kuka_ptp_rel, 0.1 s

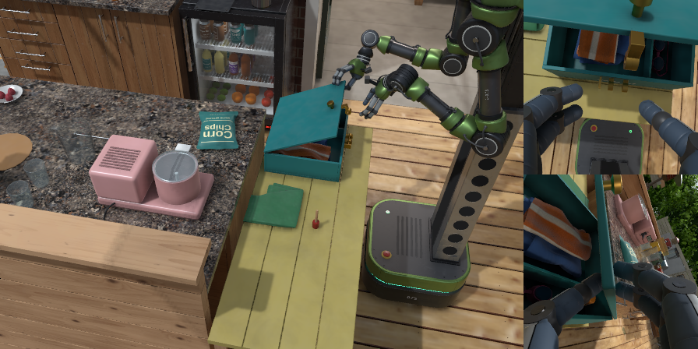R joints 12 -12 111 40 -93 -48, 481 -110 224, 61 76 -23, 41 -5 91, 6, tips 0 -13 145, 12 10 145, -12 10 146. L joints -23 -26 141 28 -76 107, 363 75 261, 46 0 -89, 1 -100 1, 56, tips 0 37 146, 12 -36 147, -12 -36 147. Torso joints 760. Base. Camera 447 1648 1472, 14 -68 -72, -98 -19 -1

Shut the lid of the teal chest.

R: PTP_REL {A1 -0.11, A2 -0.48, A3 -0.98, A4 -0.98, A5 1.66, A6 -2.44}
R: GRIP(0.0)
L: PTP_REL {A1 0.62, A2 1.91, A3 -0.87, A4 0.81, A5 -2.30, A6 0.56}
L: GRIP(55.7)
